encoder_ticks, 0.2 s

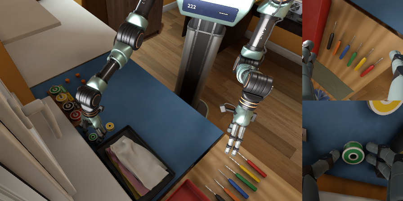R joints 45 7 34 6 -69 -94, 663 -310 20, 17 0 -98, 3 100 0, 46, tips 0 -32 145, 12 31 146, -12 31 146. L joints 10 0 113 0 -99 0, 534 236 165, 40 0 -92, -92 0 -40, 126, tips 0 75 145, 12 -74 147, -12 -74 147. Torso joints 734. Base. Camera 1006 56 837, -61 -19 -77, -36 93 5
2560,2125,2439,2112,1257,976,46,0,-32,145,12,31,146,-12,31,146,2163,2044,3335,2045,919,2047,126,0,75,145,12,-74,147,-12,-74,147,734,0,0,2048

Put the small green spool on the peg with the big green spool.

2556,2126,2447,2113,1253,977,46,0,-32,145,12,31,146,-12,31,146,2163,2044,3335,2045,919,2047,126,0,75,145,12,-73,146,-12,-74,147,734,0,0,2048
